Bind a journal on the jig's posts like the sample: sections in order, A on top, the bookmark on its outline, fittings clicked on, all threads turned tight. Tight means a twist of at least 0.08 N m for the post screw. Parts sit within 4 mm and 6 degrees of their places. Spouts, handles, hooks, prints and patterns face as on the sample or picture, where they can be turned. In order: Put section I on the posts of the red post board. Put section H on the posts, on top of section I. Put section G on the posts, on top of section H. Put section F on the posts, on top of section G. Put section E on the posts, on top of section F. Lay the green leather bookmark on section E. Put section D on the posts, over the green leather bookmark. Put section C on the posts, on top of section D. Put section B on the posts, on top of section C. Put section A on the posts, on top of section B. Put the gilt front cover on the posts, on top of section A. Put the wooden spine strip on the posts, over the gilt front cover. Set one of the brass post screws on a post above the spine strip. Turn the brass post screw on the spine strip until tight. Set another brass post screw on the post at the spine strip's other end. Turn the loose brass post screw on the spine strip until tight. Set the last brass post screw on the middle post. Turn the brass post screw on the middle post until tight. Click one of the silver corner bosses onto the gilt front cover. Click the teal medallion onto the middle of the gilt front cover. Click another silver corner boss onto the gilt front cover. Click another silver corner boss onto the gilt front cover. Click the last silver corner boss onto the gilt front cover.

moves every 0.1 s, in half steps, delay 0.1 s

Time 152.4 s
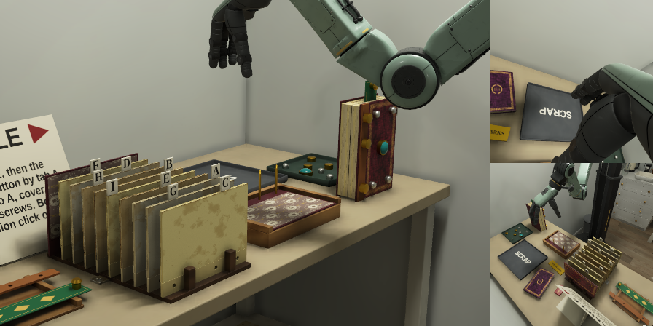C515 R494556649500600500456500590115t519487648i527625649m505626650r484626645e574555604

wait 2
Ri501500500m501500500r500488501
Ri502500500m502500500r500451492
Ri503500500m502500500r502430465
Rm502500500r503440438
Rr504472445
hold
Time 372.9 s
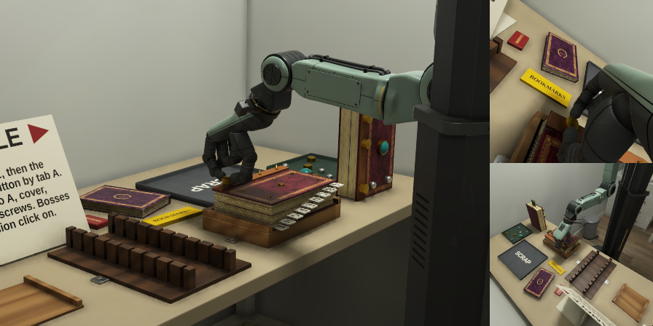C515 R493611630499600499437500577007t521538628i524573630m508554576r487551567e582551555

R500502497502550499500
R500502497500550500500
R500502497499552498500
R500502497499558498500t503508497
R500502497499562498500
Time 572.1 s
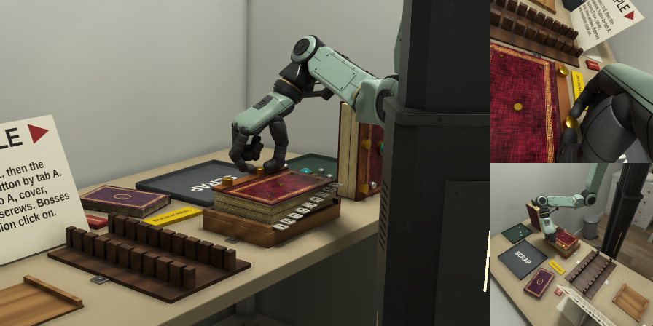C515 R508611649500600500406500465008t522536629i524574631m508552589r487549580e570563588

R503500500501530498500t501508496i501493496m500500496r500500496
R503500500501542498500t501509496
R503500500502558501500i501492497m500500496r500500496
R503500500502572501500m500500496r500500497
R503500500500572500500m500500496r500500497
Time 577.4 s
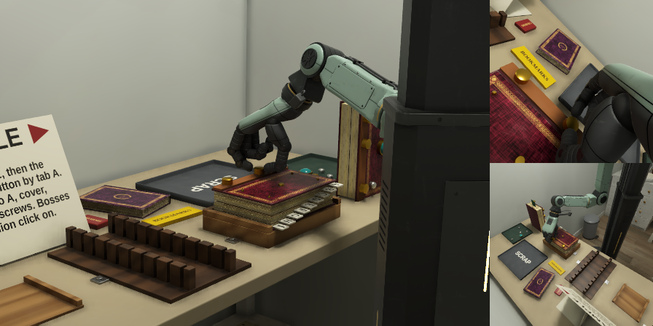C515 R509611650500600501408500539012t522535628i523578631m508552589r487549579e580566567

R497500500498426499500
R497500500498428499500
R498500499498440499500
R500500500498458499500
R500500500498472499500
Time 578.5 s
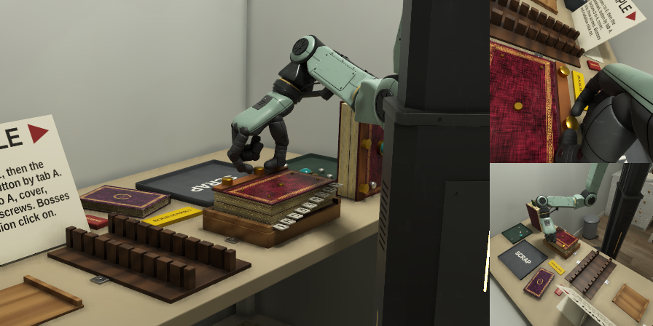C515 R508611649500600501407500463011t522535628i523578631m508552589r487549579e570563588

R500500500500504500500t500499500i501495500
R500500500499510502500t500499499i500498499
R500502500500518500500t501503497i501496497m500500498r500500498
R501502498500530500500t501508496i501493496m500500496r500500496
R503500500500542500500t501509497
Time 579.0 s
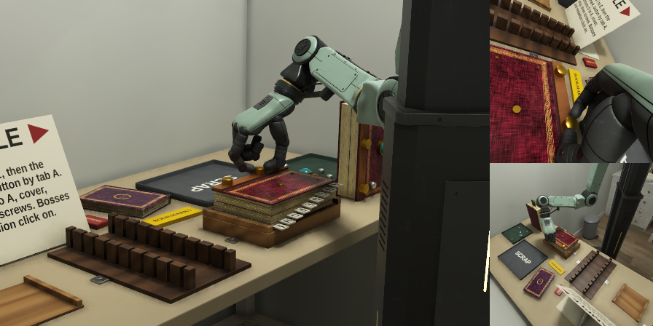C515 R508612650500600500405500470008t522536629i524573630m508552589r487549579e571564586

R503498500500558500500i501492497m500500496r500500496
R503500500502570501500m500500496r500500497
R503500500502572501500m500500496r500500497
R503500500502570501500m500500496r500501497
R501500498503564500500
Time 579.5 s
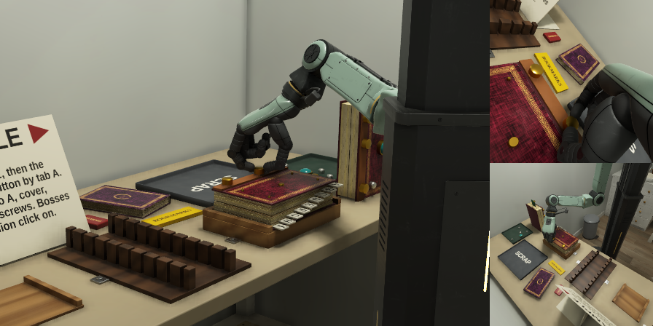C515 R508611650500600500403500525006t522538628i524573630m508552582r487549573e578566571

R501500498501560498500m500500496r500501497
R501502498500556500500
R501502498502554501500m500501497r500501497
R503500497502554501500
R501500498500554500500
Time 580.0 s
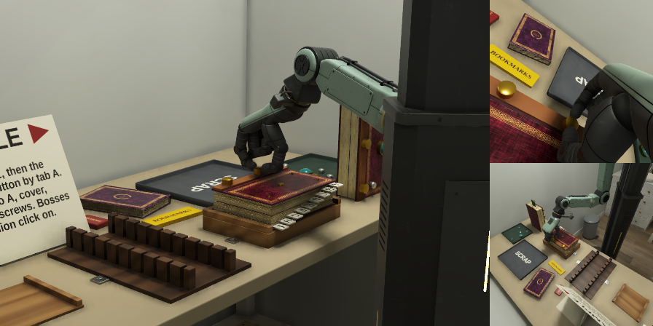C515 R509611649500600500436500577006t522538628i524573630m508553577r487550569e584566561

R501502498501554498500
R500502497501554498500
R500502497500556500500
R500502497500560500500
R500502497498562499500
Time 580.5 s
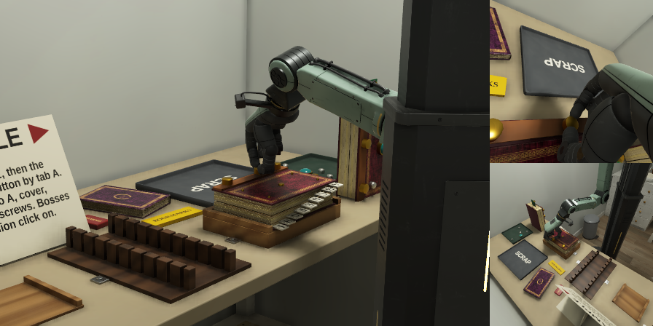C515 R509611649500600501478499598006t522538628i524573631m508553576r487551568e584566563

R500502497498558499500
R500502497498550499500
R500500497498536499500
R500500497498524499500
R500500500500514500500
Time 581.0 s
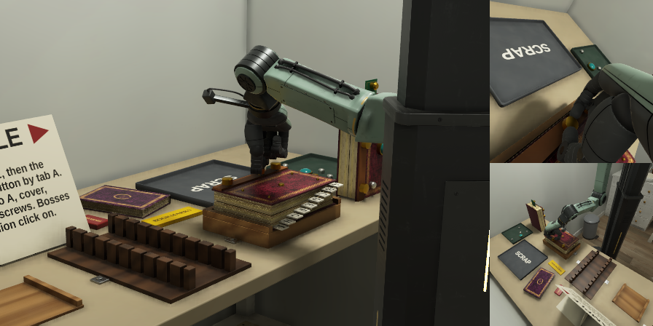C515 R510611649500600501527499596006t522538628i524573631m508553576r487551568e576566569

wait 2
Rt501506498i501493497m500501499r500501499
Rt501503499i501497499m500500499r500501500
Rt500499500i500501500m500499500r500499500
Rm500499501r500499501
Rt500499500
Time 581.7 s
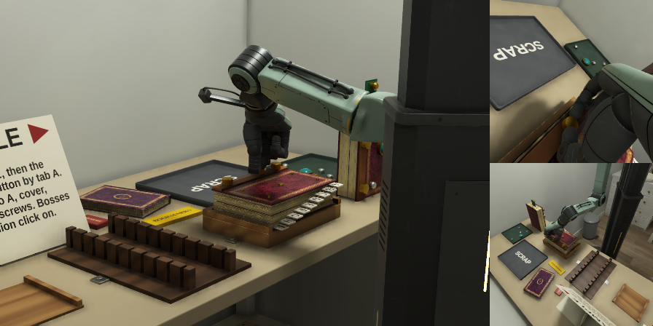C515 R509611649500600501533499594008t522537628i524574631m508553576r487551568e574566570

Rt500499500i500501500
Rt500497500i500502499
Rt500497500i499503499
hold
Rt501500500m500499506r500499505
Rt500501500m500499508r500498507
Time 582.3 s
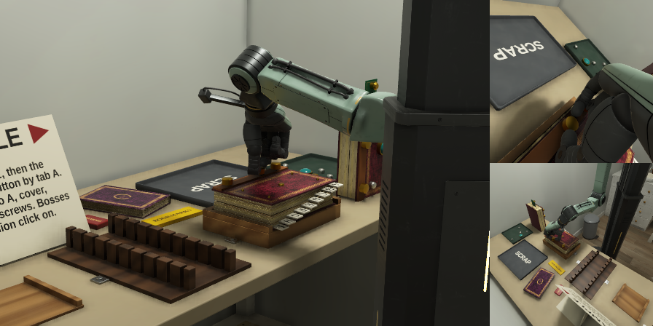C515 R509611649500600501533499594013t522533628i523577630m508553577r487551568e574566570

R500500500500496500500m500499509r500498508
R500500500500492500500t500501500m500500507r500499506
R500500500500482500500m500501505r500500504
R500500500500470500500r500500503
R502500501500456500500
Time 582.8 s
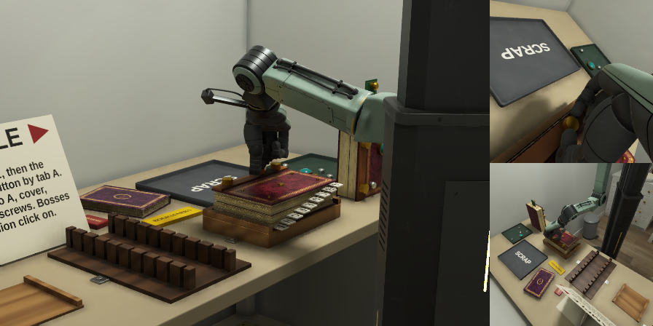C515 R509612649500600500523500597011t522535628i523578630m508552589r487548578e576566569

R502500501500442500500
R500500503500438500500
R499500502502440501500
R499500502502442501500
R499500502502444501500
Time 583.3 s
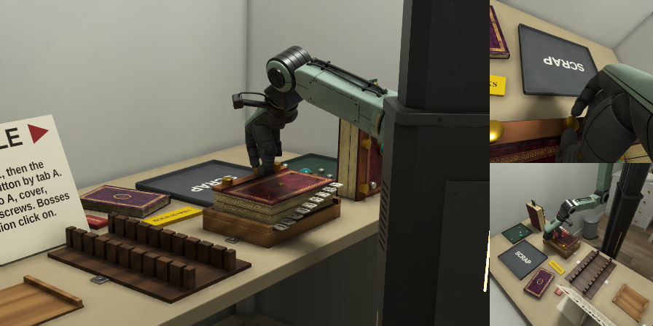C515 R509612649501600501464500593012t522535628i523578630m508553589r487548580e584566562

R499498502499446502500
R502500501499448502500
R500500503500448500500
R499500502500446500500
R497500500500444500500
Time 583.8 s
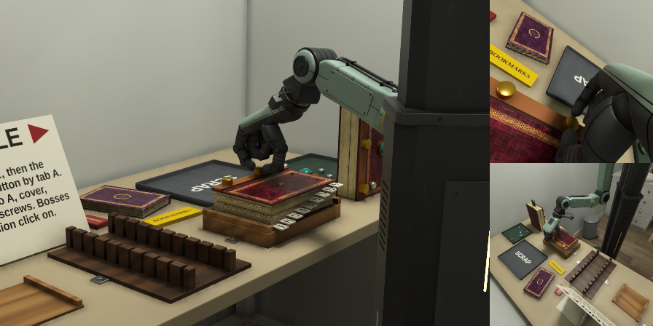C515 R509612649500600501426500568012t522535628i523578630m508553589r487548580e583566562

R499500502500442500500
R500500500500440500500
R499500502500436500500
R497500500498428499500
R497500500498424499500
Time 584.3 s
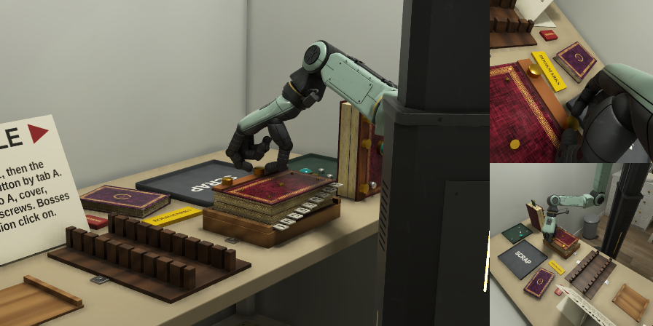C515 R508612649500600501400500508012t522535628i523578630m508553589r487548580e576566575

R499500502498434499500
R500500500498448499500
R500500497498464499500
R500500497498476499500
R500500500
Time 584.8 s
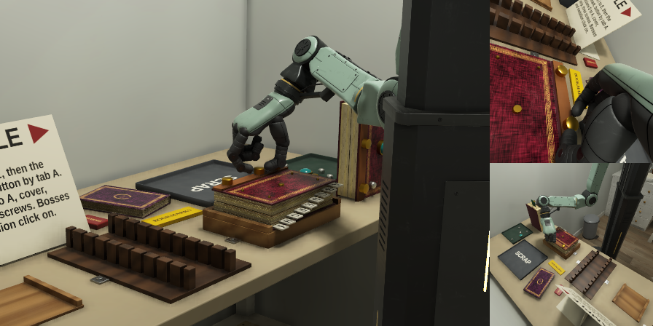C515 R508612649500600501406500465012t522535628i523578630m508553589r487548580e571564586

hold
R500500500500500500500
hold
Rt500501500i500499500
Rt500505500i500496500
hold
Rt500499500i500496500
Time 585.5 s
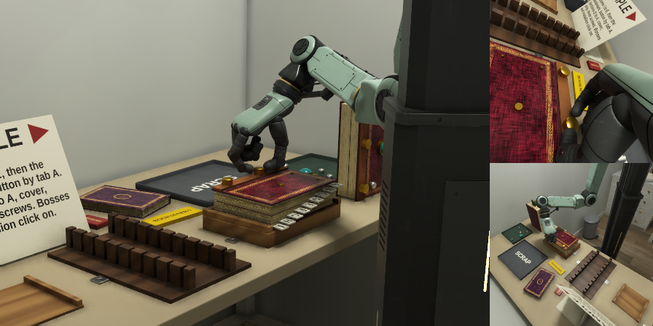C515 R508612649500600501407500463008t522537629i524575630m508553589r487548580e570563588

R500500500i500496501
Rt500501499i500498499r500500499
Rt501506497i501495497m500500497r500500497
Rt501509497i501493496m500500496r500500496
hold
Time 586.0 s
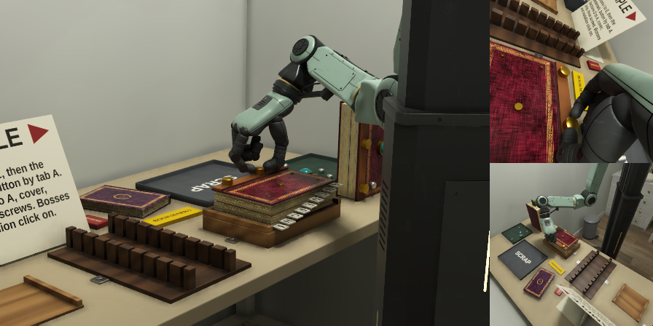C515 R508612649500600501407500463007t522537628i524573630m508553588r487548578e570563588

R500500500500502500500t501508498i502492497m500500496r500500496
R500500500500504500500m500500496
R500500500500510500500m500500496r500500497
R503500500500516500500t501508497m500500496r500501497
R503502500500528500500
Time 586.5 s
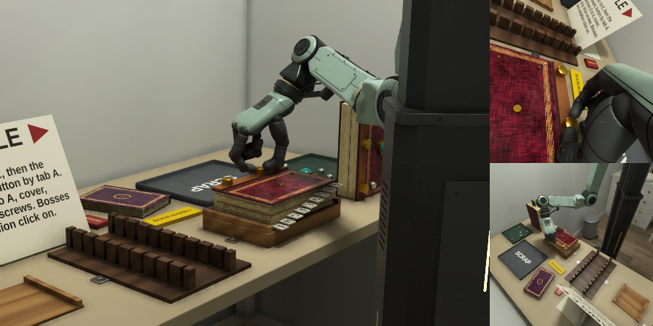C515 R508611649500600501405500468006t522538628i525573630m508553581r487548573e571564587

R503502500500540500500m500500497r500501497
R503502500500556500500m500500497r500501497
R503502500500570500500
R503502500502574501500m500501498r500501498
R503502500502570501500
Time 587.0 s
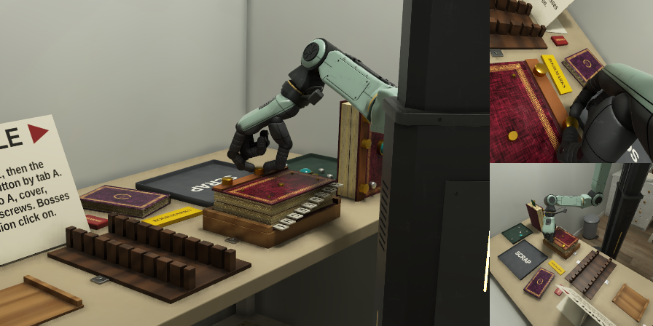C515 R508611650500600500401500517006t522538628i525573631m508553577r487550568e576566575

R501502498502566501500
R501502498500560500500
R501502498500556500500
R501502498503554500500
R501502498503554500500
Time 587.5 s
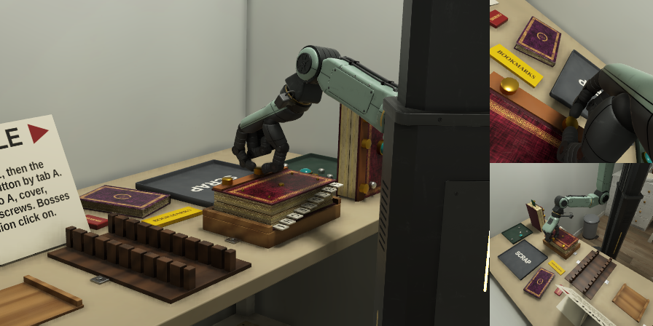C515 R509611650500600500431500573006t522538628i525573631m508554576r487551567e583566562

R501502498500554500500
R501502498500554500500
R501502498500556500500
R500502497500556500500
R500502497501558498500
